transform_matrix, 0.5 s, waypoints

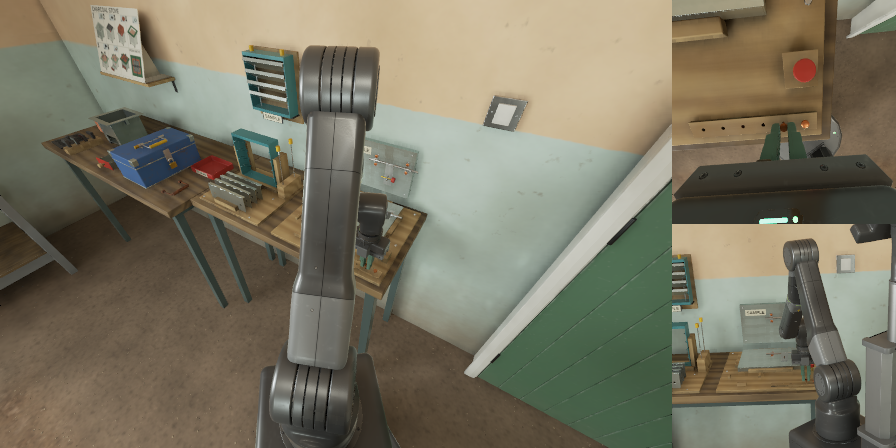R 438 -176 32, 0 0 -100, -63 -78 0, 10. Base. Camera -85 -12 698, 73 -10 -68, -13 -99 0
matrix: 0.776 -0.631 0.000 0.438 -0.631 -0.776 0.002 -0.176 -0.001 -0.001 -1.000 0.032; gripper: 0.010
base: 0.000 0.000 0.000

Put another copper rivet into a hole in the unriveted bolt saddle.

matrix: 0.776 -0.631 -0.002 0.487 -0.631 -0.776 0.002 -0.206 -0.003 -0.001 -1.000 0.081; gripper: 0.000
